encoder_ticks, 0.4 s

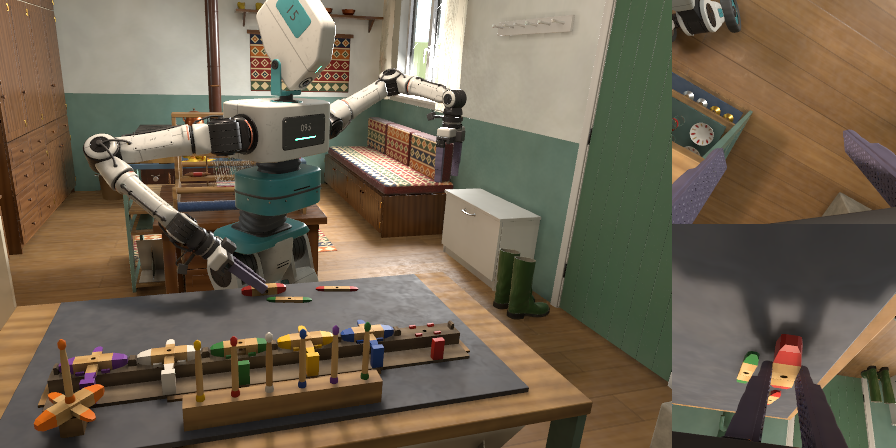R joints 98 128 -140 129 113 -34 -81, 247 -305 44, 46 58 -67, -78 62 0, 25. L joints -30 122 28 95 117 -81 19, 440 419 259, 0 0 -100, 0 100 0, 128. Torso joints 369. Base. Camera 1126 -1214 630, -55 78 -31, 81 58 3
3161,3502,452,3511,3331,1662,1126,25,1702,3435,2363,3132,3376,1122,2266,128,369,0,0,2048

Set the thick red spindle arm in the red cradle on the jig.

3112,3463,588,3564,3326,1646,1253,0,1700,3438,2364,3131,3377,1123,2266,128,369,0,0,2048
